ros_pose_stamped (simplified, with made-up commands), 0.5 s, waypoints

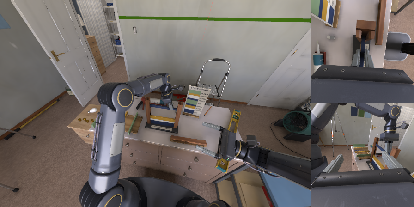R 338 -143 311, 29 95 -7, 94 -28 18, 110. L 572 8 229, 0 -33 -95, -100 1 0, 11. Base. Camera 54 16 739, 72 15 -68, 20 -98 0
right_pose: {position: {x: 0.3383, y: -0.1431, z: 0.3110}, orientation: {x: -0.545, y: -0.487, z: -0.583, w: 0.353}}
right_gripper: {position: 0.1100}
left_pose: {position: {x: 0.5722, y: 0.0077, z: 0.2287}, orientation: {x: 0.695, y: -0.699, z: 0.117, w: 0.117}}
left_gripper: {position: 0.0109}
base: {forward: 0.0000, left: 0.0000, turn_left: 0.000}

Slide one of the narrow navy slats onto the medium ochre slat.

right_pose: {position: {x: 0.3383, y: -0.1427, z: 0.3111}, orientation: {x: -0.545, y: -0.488, z: -0.583, w: 0.353}}
left_pose: {position: {x: 0.5720, y: 0.0080, z: 0.1404}, orientation: {x: 0.699, y: -0.696, z: 0.118, w: 0.116}}
left_gripper: {position: 0.0001}
base: {forward: -0.0003, left: -0.0003, turn_left: 0.000}
